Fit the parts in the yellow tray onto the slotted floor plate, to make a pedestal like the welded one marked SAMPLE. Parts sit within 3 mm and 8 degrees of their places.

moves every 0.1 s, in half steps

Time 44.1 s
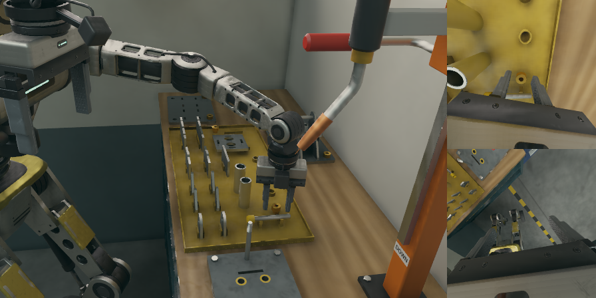C530 R448569373500600500473500404110e380530354 L537661455500600500600500491042e482594500

L500500500500500500460
L500500500500500500472
hold
L500488500
L500470500e502476504
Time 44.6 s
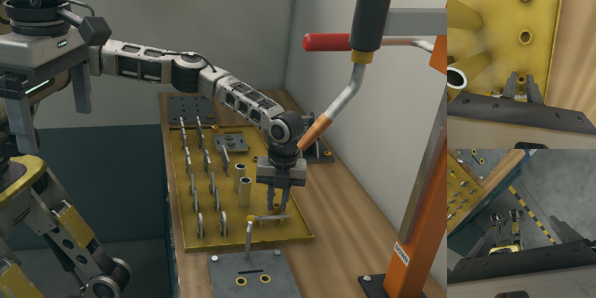C530 R448569373500600500473500404110e380530354 L537660455500600500600500491020e482594500

L497442506
L492414517
L483412540502500502500
L466434569
L454464595504502501500e487466617
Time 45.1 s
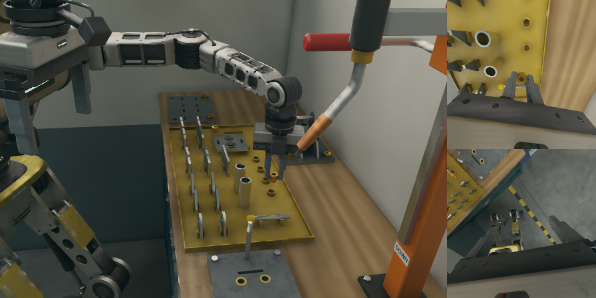C530 R448569373500600500473500404110e380529354 L533642463501600501600500491020e483582514

L444486614504502499500
L439498625506500501500
L438502629506500501500
L438502627504500501500
L440502627504500501500
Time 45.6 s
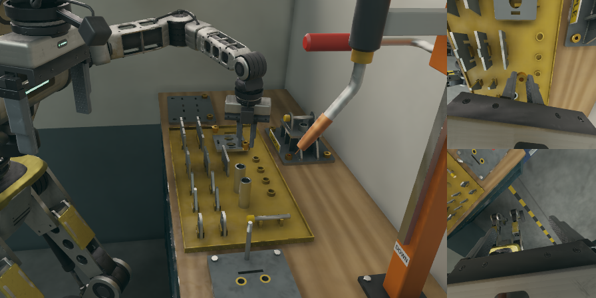C530 R448569373500600500473500404110e380530354 L517640496502600505600499490020e471580549

L438502627506502501500e420504599
L438502627506502501500e413504590
L438500627506500501500
L440502627506500501500
L440502627506502501500
